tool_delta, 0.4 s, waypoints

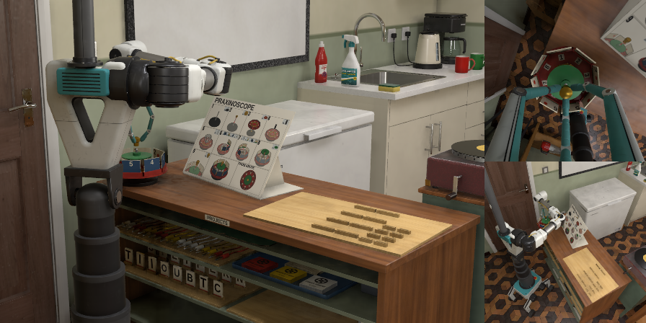R -364 572 2564, 0 100 0, 71 0 -71, 22, tips 0 -16 199, 16 10 199, -15 10 199. Base. Camera 1543, 0 25 97, 100 0 0

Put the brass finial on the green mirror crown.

R500500510500500501485t500511497i483491493m518491493 B500500500
